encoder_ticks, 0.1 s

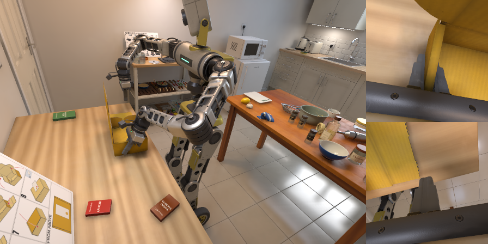R joints 85 70 -104 124 78 -76 60, 343 -276 940, 0 0 -100, -7 -100 0, 0. L joints 66 39 -99 112 31 -70 84, 448 115 873, 51 -4 -86, -8 -100 0, 9. Torso joints 482. Base. Camera 578 805 1466, -44 -73 -53, -88 47 10
3021,2841,869,3458,2939,1180,2728,0,2793,2487,923,3323,2401,1256,3002,9,482,0,0,2048

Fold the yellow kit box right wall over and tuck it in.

2999,2812,865,3410,2929,1203,2714,0,2785,2486,918,3309,2398,1264,3004,6,481,0,0,2048
